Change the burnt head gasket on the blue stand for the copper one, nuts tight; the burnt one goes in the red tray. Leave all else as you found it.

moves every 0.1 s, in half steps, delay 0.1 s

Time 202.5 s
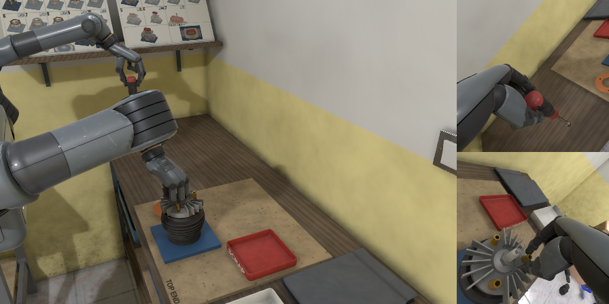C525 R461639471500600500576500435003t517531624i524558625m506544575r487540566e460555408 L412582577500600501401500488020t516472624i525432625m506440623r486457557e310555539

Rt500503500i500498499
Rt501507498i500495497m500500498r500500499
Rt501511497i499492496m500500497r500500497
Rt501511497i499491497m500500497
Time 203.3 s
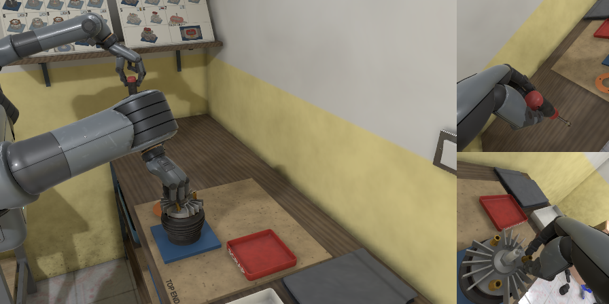C525 R461639472500600500576500434001t516532623i524555624m506544570r487540562e460555408 L412582577500600501401500488020t516472624i525432625m506440623r486457557e310555539

Rm500500497r500500497
Rm500500497
Rm500500497r500501498
hold
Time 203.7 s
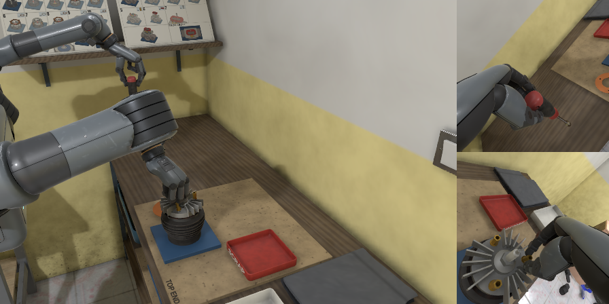C525 R461639472500600500576500434001t516532623i524555624m506544566r487540558e460555408 L412582577500600501401500488020t516472624i525432625m506440623r486457557e310555539

hold
Rt501506499i500496499
Rt500499500i500499500m500500501r500499501
Ri500501500
Rt500498500i500501500
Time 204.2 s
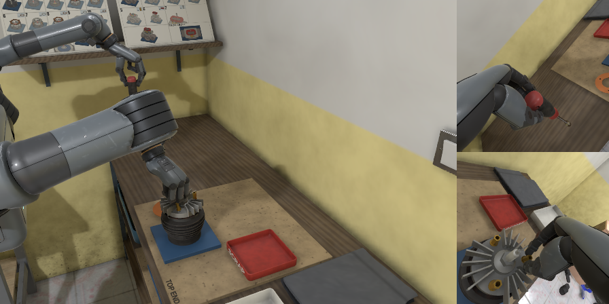C525 R461639472500600500575500434002t516531624i524556625m506544565r487541557e460555408 L412582577500600501401500488020t516472624i525432625m506440623r486457557e310555539

Rt500497500i500502500
Ri500503500
Rt500499500
Rt500501500i500504500m500500502r500500502
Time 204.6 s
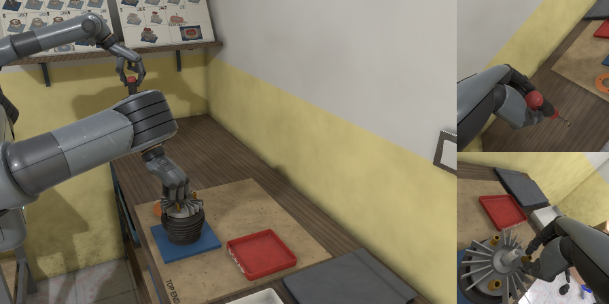C525 R461639471500600500576500434006t516529624i524558625m506544565r487540558e460555408 L412582577500600501401500488020t516472624i525432625m506440623r486457557e310555539

Rm500499505r500500505
Rm500500506r500500505
Ri500501500m500500506r500500505
Ri500501500m500500504r500500504
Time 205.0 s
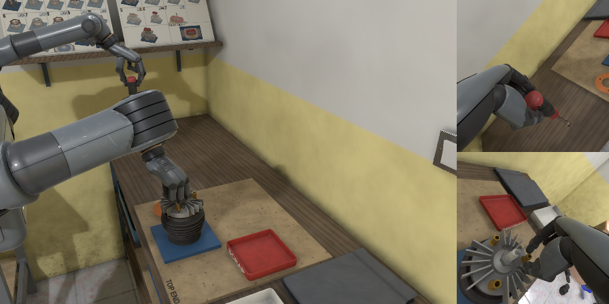C525 R461639471500600500576500435006t516529624i525562625m506543570r487540562e460555408 L412582577500600501401500488020t516472624i525432625m506440623r486457557e310555539

R499492498m500500503
R499476498
R500470500
R500476500
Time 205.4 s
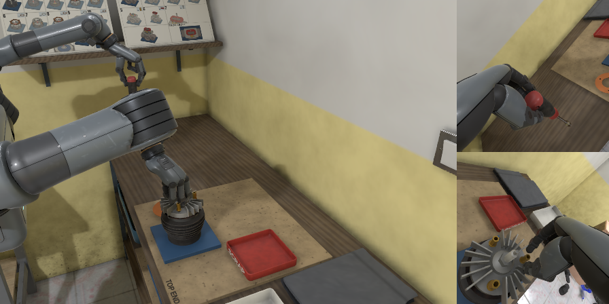C525 R461637471500600500576500434007t516529624i525563625m506544574r487540566e460554407 L412582577500600501401500488020t516472624i525432625m506440623r486457557e310555539

R499482498
R499484498
R500486500
hold
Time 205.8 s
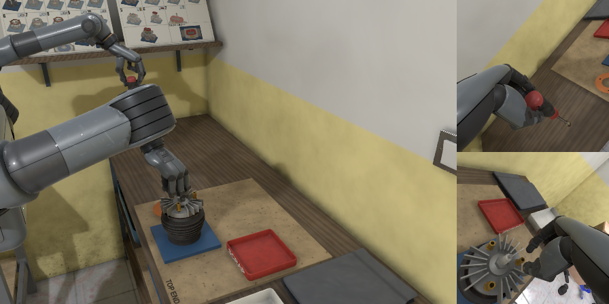C525 R461632471500600500576500435007t516529624i525563625m506544575r487540566e460552406 L412582577500600501401500488020t516472624i525432625m506440623r486457557e310555539

hold
hold
R500518500
R500532500498502501500
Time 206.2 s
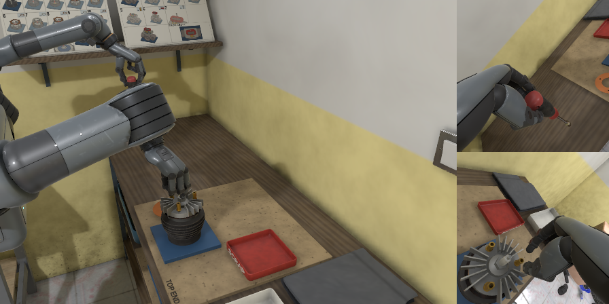C525 R461632471500600500576500435007t516529624i525563625m506544575r487540566e460551406 L412582577500600501401500488020t516472624i525432625m506440623r486457557e310555539

R500536500
R500530500500502500500t501503500i500497500
R500518500t501505500i500495500
Rt500505500
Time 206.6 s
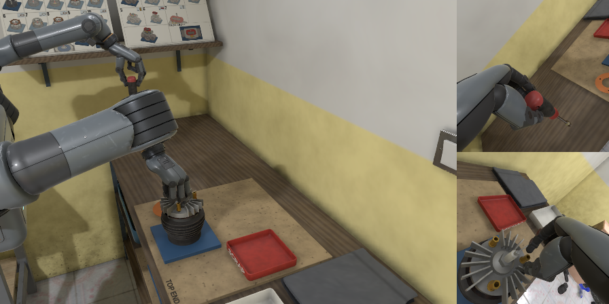C525 R461639471500600499575500434006t516530624i525562625m506544575r487540566e460555408 L412582577500600501401500488020t516472624i525432625m506440623r486457557e310555539

Rt500500499i499495500
Rt500499500i499495500
Rt500502499i500499499
Rt501507499i500496498m500500499r500500499
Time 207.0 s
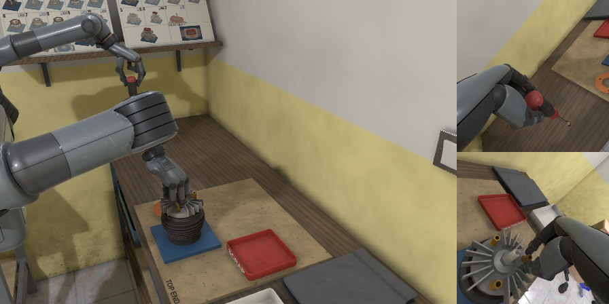C525 R461639472500600500574500433002t517531623i524557626m506544575r487540566e461556408 L412582577500600501401500488020t516472624i525432625m506440623r486457557e310555539

Rt501512497i499492496m500500497r500500497
Rt501515496i499489496
Ri499489496m500500497r500500497
Rm500500497r500500497
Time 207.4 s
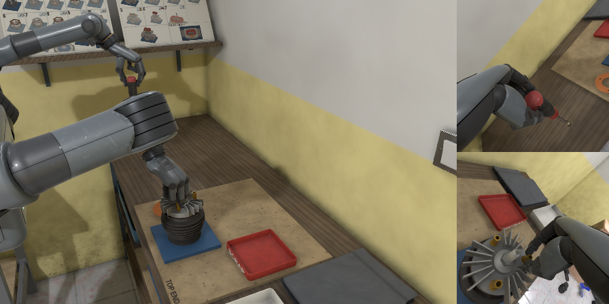C525 R461639472500600500575500433001t516533624i524556624m506544572r487540564e461556408 L412582577500600501401500488020t516472624i525432625m506440623r486457557e310555539

Rm500500497r500500497
Rt503514496m500500497r500500497
Rm500500497r500500497
hold
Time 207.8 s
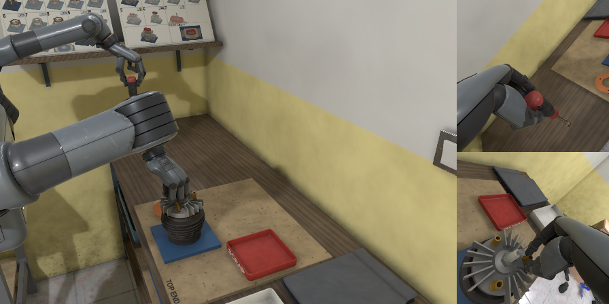C525 R461639472500600500574500433000t516533624i524555624m506544568r487540560e461556408 L412582577500600501401500488020t516472624i525432625m506440623r486457557e310555539

Rm500500497r500501498
hold
Rt502510497i499493497
Rt501504499i500497499m500500501
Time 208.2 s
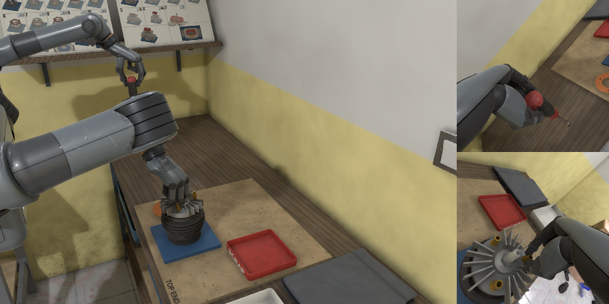C525 R461639472500600500574500433000t516533624i524555624m506544565r487541558e461556408 L412582577500600501401500488020t516472624i525432625m506440623r486457557e310555539

Rt500499500i500501500m500500502r500499501
Rt500499500i500501500
Rt500498500i500502500
Rt500497500i500502500
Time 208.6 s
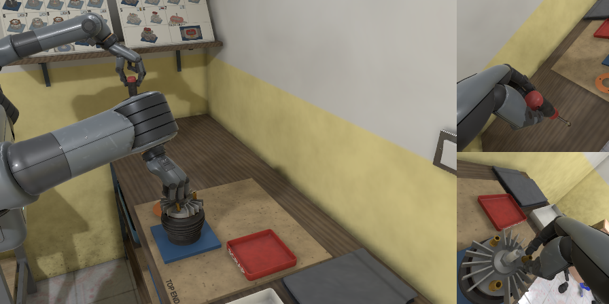C525 R461639472500600500574500433002t516532624i524557625m506544566r487540558e461556408 L412582577500600501401500488020t516472624i525432625m506440623r486457557e310555539

Rt500496500i500503500
hold
hold
Rt500501500i500502500m500500503r500500503
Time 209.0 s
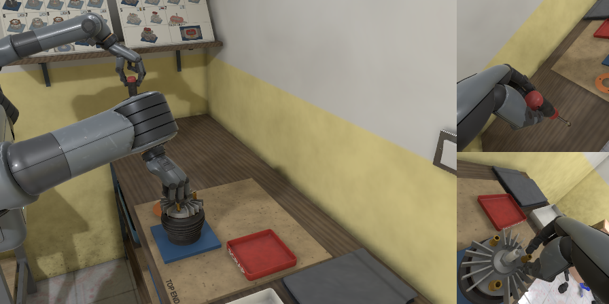C525 R461639471500600499575500433007t516528624i525560625m506544567r487540558e461556408 L412582577500600501401500489020t516472624i525432625m506440623r486457557e310555539

Rt501502500i500502500m500500505r500500505
Rm500500506r500500505
R499496498m500500505r500500505
R499484498i500501500
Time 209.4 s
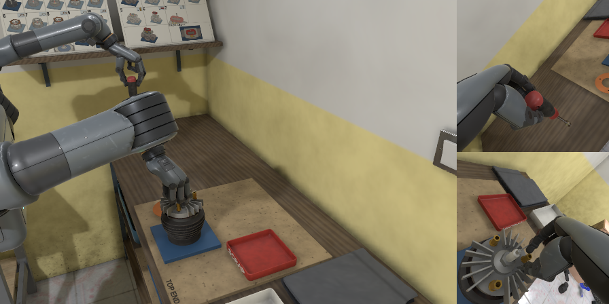C525 R461639471500600500575500433007t516529624i525562625m506544571r487540563e461556408 L412582577500600501401500488020t516472624i525432625m506440623r486457557e310555539

R500472500e495480496
R500472500m500500501
R500478500
R502482499r500500501
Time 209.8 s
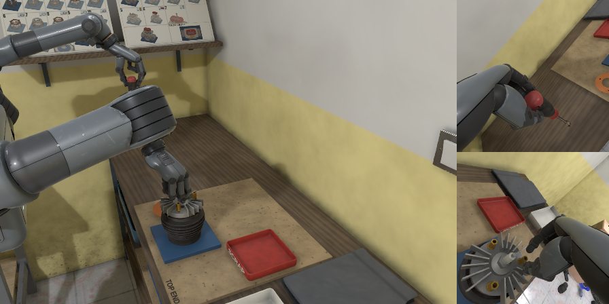C525 R461635472500600500575500433007t517530624i525563625m506544574r487540566e460553407 L412582577500600501401500488020t516472624i525432625m506440623r486457557e310555539

R502486499
R499492498
hold
hold
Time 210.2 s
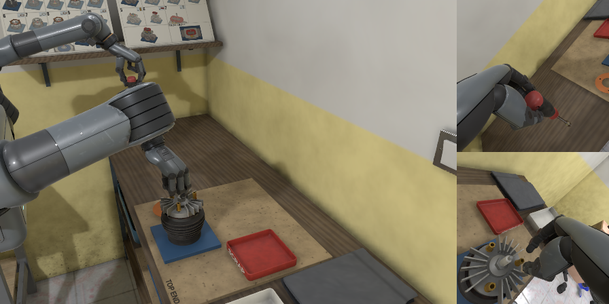C525 R461632471500600500575500433007t517530624i525563625m506544575r487540567e460551406 L412582577500600501401500488020t516472624i525432625m506440623r486457557e310555539

hold
R500516500500506500500
R500532500500512500500
R500536500500510500500
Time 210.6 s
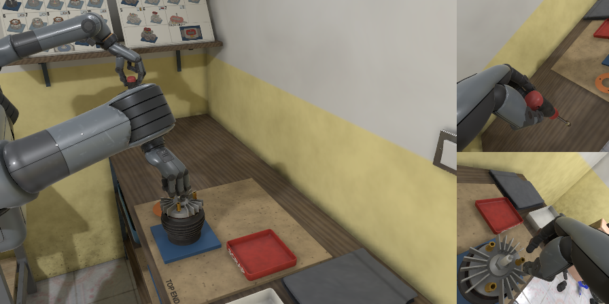C525 R461634471500600500572500431007t517530624i525563625m506544575r487540567e460552407 L412582577500600501401500488020t516472624i525432625m506440623r486457557e310555539

R500530500t500504500i500498500
Rt500506500i499496500
R499504498t500506500
Rt500501499i499496500
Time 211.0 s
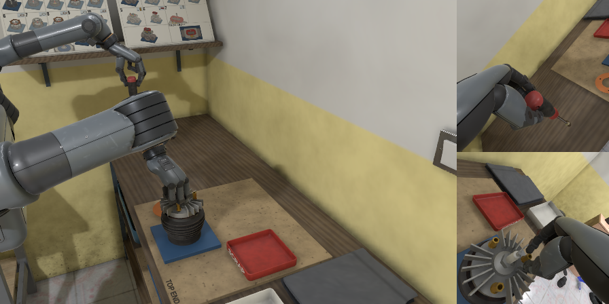C525 R461639472500600500570500429003t516532624i525560625m506544575r487540567e460556409 L412582577500600501401500488020t516472624i525432625m506440623r486457557e310555539

Rt500500499i499496500
Ri499496500
Rt501503499i500499499
Rt501508498i500496498m500500499r500501499
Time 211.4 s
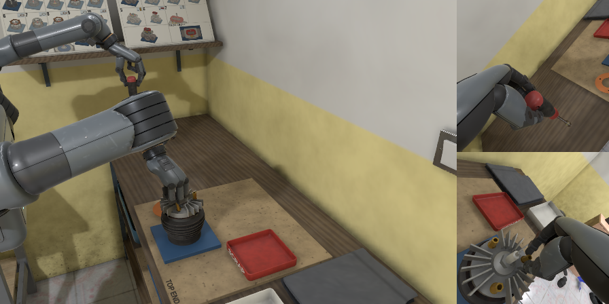C525 R461639471500600500570500429002t516531624i524557625m506544575r487540567e460556409 L412582577500600501401500488020t516472624i525432625m506440623r486457557e310555539

Rt501513497i499492496m500500497r500500497
Rt502515496i499489496
Rt502514496i499490496m500500497r500500497
Rm500500497r500500497
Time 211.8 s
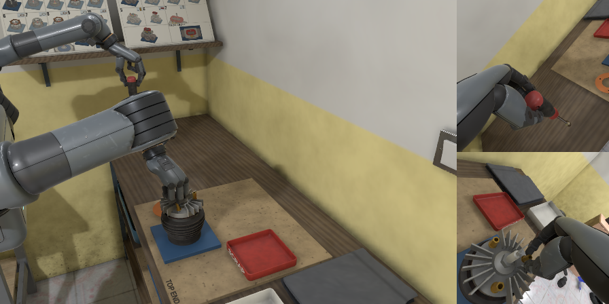C525 R461639472500600500570500429000t516533624i524556624m506544572r487540564e460556409 L412582577500600500401500488020t516472624i525432625m506440623r486457557e310555539

Rm500500497r500500497
Rm500500497r500500497
Rm500500497r500500497
hold
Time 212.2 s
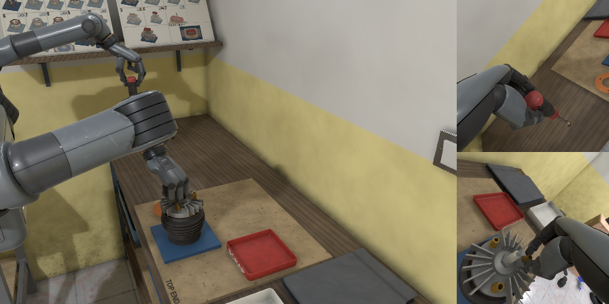C525 R461639472500600500570500429000t516533624i524555624m506544568r487540560e460556409 L412582577500600501401500488020t516472624i525432625m506440623r486457557e310555539

Rm500500497r500501498
Rt502510497i500493497m500500498
Rt501503499i500498499m500500501r500500501
Rt500499500i500501500
Rt500499500i500501500
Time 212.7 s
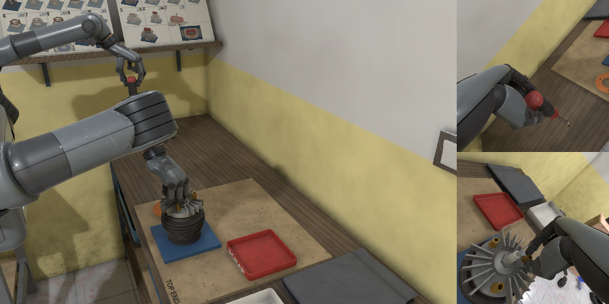C525 R461639472500600500570500429001t516533624i524556624m506544566r487541558e460556409 L412582577500600501401500488020t516472624i525432625m506440623r486457557e310555539

Rt500498500i500502500
Rt500497500i500502500
Ri500502500
Rt500499500i500503501m500500504r500500503
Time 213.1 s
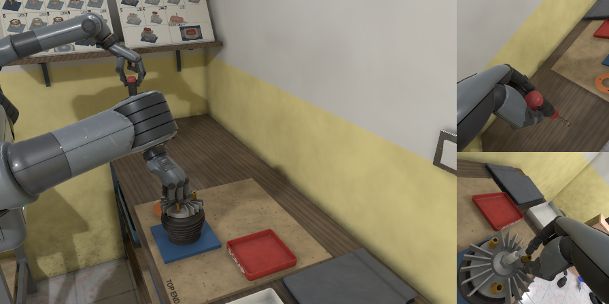C525 R461639471500600500570500429004t516530624i525558624m506544567r487540560e460556409 L412582577500600501401500489020t516472624i525432625m506440623r486457557e310555539

Rt501500500i500503501m500500505r500500505
Rm500500506r500500505
R500498500t501501500i500502500r500500504
R500484500
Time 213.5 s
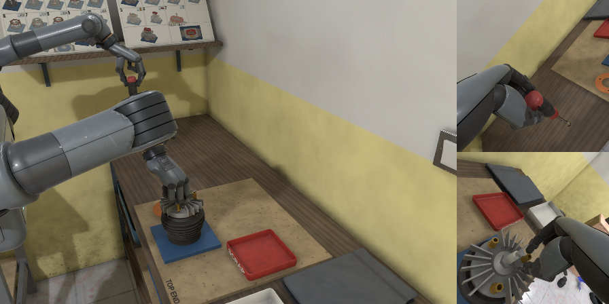C525 R461639471500600500570500429006t516529624i525561625m506544572r487540564e460556409 L412582577500600501401500488020t516472624i525432625m506440623r486457557e310555539

R500470500m500500501e491472500
R499472498e487462500
R499480498e488468502
R500482500
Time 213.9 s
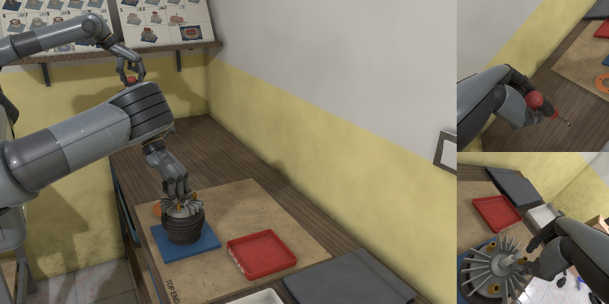C525 R461635472500600500570500429006t517530624i525563625m506544574r487540566e459551409 L412582577500600501401500488020t516472624i525432625m506440623r486457557e310555539

R502484499
hold
hold
hold
